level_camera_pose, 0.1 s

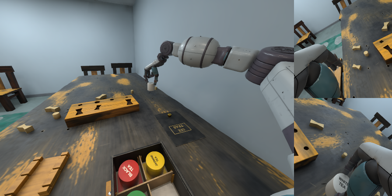R 30 190 723, 1 100 1, -78 0 63, 31, tips 21 23 153, 21 93 155, 9 55 79. L -480 38 171, 0 100 0, 56 0 -83, 119, tips 21 14 152, 30 -130 154, 6 -130 154. Base. Head -34 24. Camera 1324, 0 41 91, 100 0 0
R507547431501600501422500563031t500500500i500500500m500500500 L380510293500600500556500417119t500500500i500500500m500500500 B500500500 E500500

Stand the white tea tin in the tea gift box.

R507547416501600499420501560016t500511498i501489499 L380509293500600500556500417119
